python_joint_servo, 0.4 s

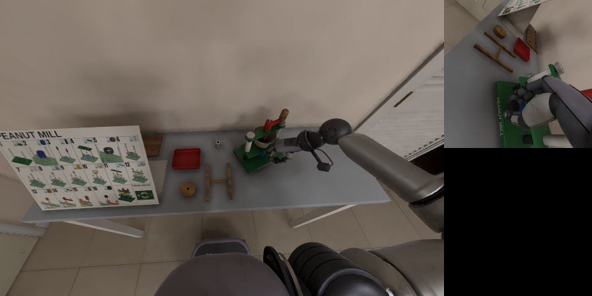R joints 115 90 65 119 -65 -61 -44, 395 -228 105, 0 0 -100, 39 92 0, 15, tips 13 25 104, 20 52 105, 5 53 105, -9 36 46. Torso joints 760. Base. Head -4 54. Camera 123 -7 574, 59 -4 -81, -7 -100 0
arm.servo_j([2.006, 1.566, 1.129, 2.078, -1.141, -1.068, -0.767])
arm.gripper.move(0.015)
arm.move_thumb(0.013, 0.025, 0.104)
arm.move_index(0.020, 0.052, 0.105)
arm.move_middle(0.005, 0.053, 0.105)
arm.move_ring(-0.009, 0.036, 0.046)
torso.move(0.760)
base.move(0.000, 0.000, 0.000)
head.move(-0.066, 0.942)

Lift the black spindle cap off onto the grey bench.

arm.servo_j([1.854, 1.450, 0.984, 1.942, -1.009, -0.972, -1.257])
arm.gripper.move(0.000)
arm.move_thumb(0.014, 0.039, 0.100)
arm.move_index(0.019, 0.045, 0.103)
arm.move_middle(0.005, 0.046, 0.103)
